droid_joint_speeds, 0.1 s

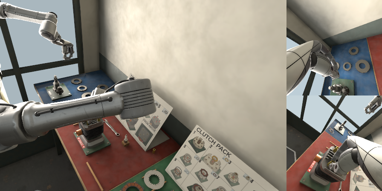R joints 101 52 -117 118 -61 16 144, 431 -24 1045, -1 0 -100, -1 100 0, 0, tips 17 39 134, 18 62 135, 7 49 68, -11 46 60. L joints 87 105 -83 122 -110 69 -107, 504 439 1169, 0 0 -100, -87 -50 0, 0, tips 19 -44 122, 20 -57 124, 7 -47 74, -11 -45 65. Torso joints 822. Base. Camera 155 -748 1757, 53 62 -58, 80 -59 11

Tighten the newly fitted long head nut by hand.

[-0.65, 0.11, 0.78, -0.26, 0.38, 0.91, -1.23, 1.00, -0.001, -0.016, -0.008, 0.000, 0.000, 0.000, 0.000, 0.000, 0.000, 0.000, 0.000, 0.000, 0.00, -0.01, 0.00, -0.01, 0.00, 0.01, 0.00, 1.00, 0.000, 0.000, 0.000, 0.000, 0.000, 0.000, 0.000, 0.000, 0.000, 0.000, 0.000, 0.000, -0.002, 0.000, 0.000, 0.00]
